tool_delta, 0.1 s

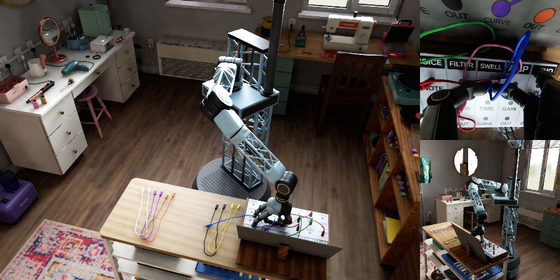R 307 1348 998, -9 100 -3, -97 -8 21, 5, tips 0 -16 157, 30 94 176, 0 13 159, -30 95 175. Base. Camera 1410, 0 63 77, 100 0 0

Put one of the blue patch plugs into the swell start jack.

R500500503502500500495t500518488i500501500m500470479r500500501
